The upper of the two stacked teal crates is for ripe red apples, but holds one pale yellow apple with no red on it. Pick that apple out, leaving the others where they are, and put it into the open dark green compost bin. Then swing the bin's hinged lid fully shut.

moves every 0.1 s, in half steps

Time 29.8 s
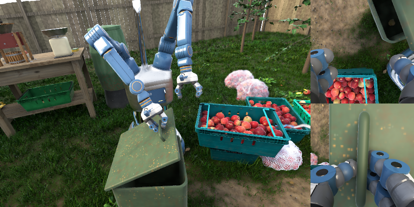C529 R495621408543582462412547502003t500485614i515513621m485507618e429521462 L535598444506593463409520537076t500550616i515452618m484451618e540490516

R540558500500500514500e552546482
R536560500500500514500
R532560500498498516500t500506497i500485491
R526554500498498514500
R522550500500500514500
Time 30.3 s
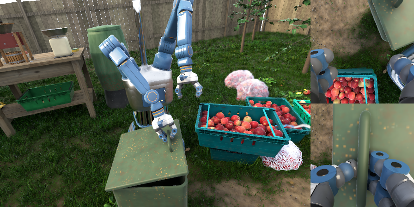C529 R504638408531587462406534502002t500485614i514513620m485507618e444534459 L535598444506593463409520537076t500550616i515452618m484451618e540491517

R518548500500500514500
R516546500500498512500
R514540500498498510500
R512536500498500510500t500504498i501488494m499498499
R510530500500500508500t500502499i500496498m500499500
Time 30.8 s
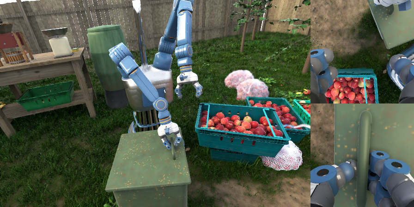C529 R508651408520590462403523503002t500485614i515513620m485507618e454544458 L535598444506593463409520537076t500550616i515452618m484451618e540491516

R508524500500500506500t500499500i500501499m500501499
R504512500t500498500i500503499m500504499
R502502500498498502500t500498500i500502497m500503497
Rt500497500i500502498m500505499
Rt500494500i500505497m500510500
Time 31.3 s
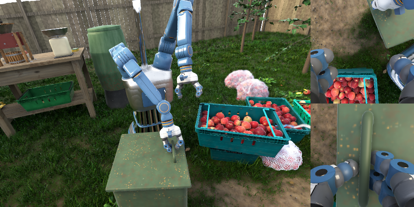C529 R509654408517591462402519502009t500483614i515518620m485511617e456548459 L535598444506593463409520537076t500550616i515452618m484451618e540491516

Rt500487501i500513498m500515500
Rt500487502i501515498m500519499
Rt500491502i501510498m500513500
Ri501504499m500507500
Ri500499500m500502501
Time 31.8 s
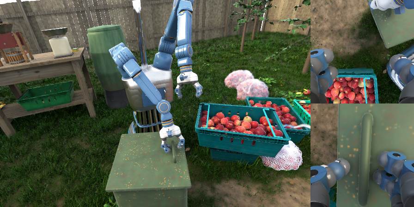C529 R509654408517591462402519502036t500471616i515530617m485528617e456548459 L535598444506593463409520537076t500550616i515452618m484451618e540491516

R496500500
hold
hold
hold
R498486506t500494500i500505500m500505500
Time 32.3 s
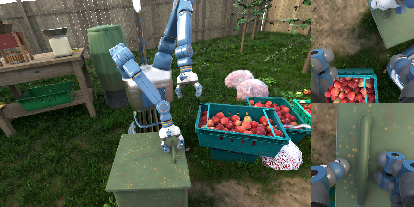C529 R508654408517591462402519502036t500471616i515529617m485529618e456548459 L535598444506593463409520537076t500550616i515452618m484451618e540491516

R496472512t500488500i500511500m500511500
R494464514t500484500i500516500m500516500
R494462512t500481500i500519500m500519500
R494452512t500484500i500517500m500517500
R494440512
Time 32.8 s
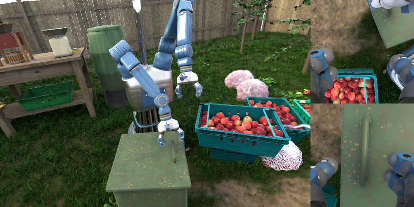C529 R507644411517591462402520502072t500452616i515546618m485546618e454538460 L535598444506593463409520537076t500550616i515452618m484451618e540491516

R494430512
R496430512
R498442510
R496462506
R498482504
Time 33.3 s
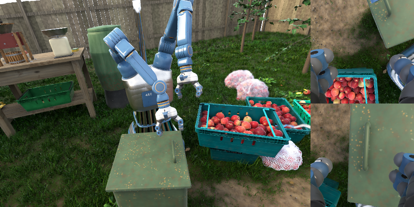C529 R506629413517591462402519502084t500446616i515552618m485552618e449525462 L535598444506593463409520537076t500550616i515452618m484451618e540491516

hold
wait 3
R500498500
R502498500
hold
hold
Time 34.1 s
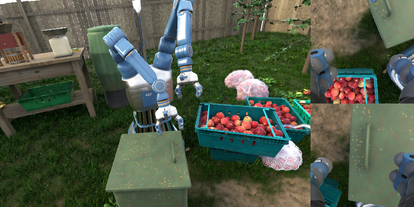C529 R506628413517591462402519502084t500446616i515553618m485553618e449525462 L535598444506593463409520537076t500550616i515452618m484451618e540491516

hold
hold
hold
hold
hold
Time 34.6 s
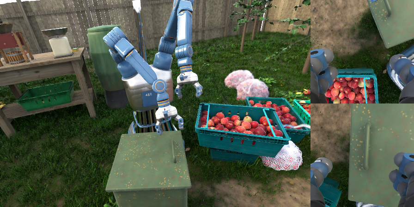C529 R506628413517591462402519502084t500446616i515553618m485553618e449525462 L535598444506593463409520537076t500550616i515452618m484451618e540491516

hold
hold
hold
hold
hold
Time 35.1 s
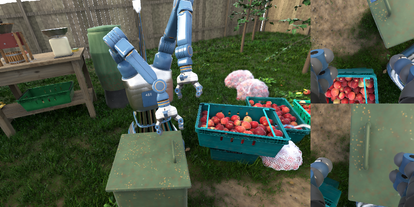C529 R506628413517591462402519502084t500446616i515553618m485553618e449525462 L535598444506593463409520537076t500550616i515452618m484451618e540491516

done
